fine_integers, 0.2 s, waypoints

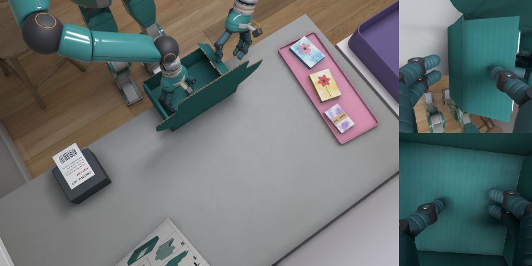R 530 -43 841, 25 0 -97, 16 -99 4, 54, tips 0 -35 145, 12 36 147, -12 36 146. L 525 140 934, 30 -44 -85, -4 -89 45, 64, tips 0 41 145, 12 -40 147, -12 -41 147. Base. Camera 933 -257 1948, -24 17 -96, 56 83 1
53034,-4266,84125,30847,2597,3895,5421,0,-3536,14512,1152,3609,14652,-1152,3582,14640,52485,13975,93396,26432,430,4137,6410,0,4073,14515,1151,-4042,14663,-1152,-4053,14681,0,0,0

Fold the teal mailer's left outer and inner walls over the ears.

53054,-4498,82428,30775,2586,3818,7288,0,-4804,14650,1151,3619,14595,-1152,4624,14837,52692,12222,92518,27737,224,4815,6767,0,4364,14578,1152,-4049,14660,-1152,-4136,14620,2,-2,-2
